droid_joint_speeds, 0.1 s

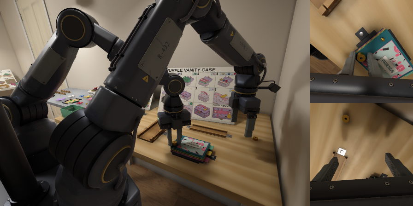R joints -2 39 -35 78 4 60 33, 512 -410 84, 0 0 -100, -87 -50 0, 100. L joints -62 65 -15 77 2 55 96, 364 -209 41, 0 0 -100, 69 -72 0, 24. Torso joints 466. Base. Camera -58 -430 369, 77 54 -33, 55 -83 -7

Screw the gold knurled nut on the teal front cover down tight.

[-0.01, -0.01, 0.00, -0.01, 0.00, 0.01, 0.00, 0.09, -0.23, 0.07, -0.40, -0.02, 0.46, 0.07, 1.81, 0.78, -0.005, 0.000, 0.000, 0.00]
